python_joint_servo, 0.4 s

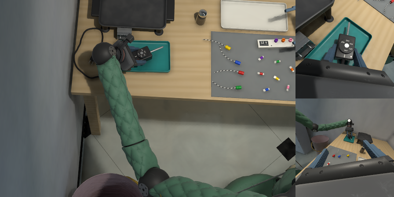R joints 37 93 -62 130 9 28 -142, 556 -325 222, 41 90 -13, 87 -33 37, 110. L joints 39 19 -22 79 76 -100 107, 860 140 30, -15 -69 -71, -98 21 0, 50. Torso joints 679. Camera 253 683 1805, 24 -24 -94, -61 -79 5
right.servo_j([0.651, 1.627, -1.077, 2.274, 0.153, 0.481, -2.473])
right.gripper.move(0.110)
left.servo_j([0.677, 0.338, -0.377, 1.377, 1.319, -1.751, 1.870])
left.gripper.move(0.050)
torso.move(0.679)

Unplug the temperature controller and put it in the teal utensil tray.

right.servo_j([0.651, 1.626, -1.076, 2.274, 0.151, 0.481, -2.471])
left.servo_j([0.671, 0.336, -0.380, 1.365, 1.314, -1.742, 1.854])
left.gripper.move(0.040)
